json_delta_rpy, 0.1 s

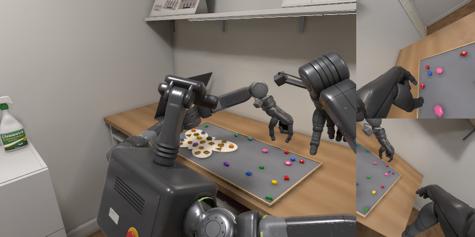R 436 -277 244, 0 0 -100, 100 0 0, 96, tips 15 -12 123, 21 106 124, 4 106 125, -13 107 122, -28 104 102. L 704 -12 74, -1 0 -100, -43 90 1, 22, tips 15 -21 125, 15 -73 126, 6 -43 74, -10 -40 66, -21 -39 60. Base. Camera -215 -515 561, 57 73 -36, 77 -63 -6

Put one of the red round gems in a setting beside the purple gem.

{"left": {"position": {"x": 2.6, "y": -5.3, "z": -6.8}}}
